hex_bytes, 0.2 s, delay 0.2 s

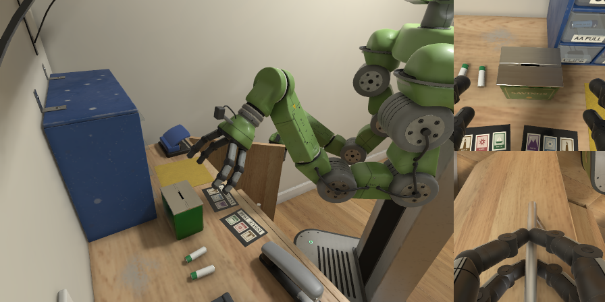R 208 611 923, -34 83 -43, 82 4 -57, 0, tips 18 -6 146, 18 6 146, -18 7 146, -18 -6 145. L -39 340 485, -60 72 -35, -50 0 86, 120, tips 18 68 146, 18 -68 147, -18 -68 147, -18 68 147. Camera 1279, 1 51 86, 100 -2 0

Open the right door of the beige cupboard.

98F69D72B8297E56A4FFF8008008008008008008008008008008008007FF8047FF8008008000CE800800800800800800800800800800800800
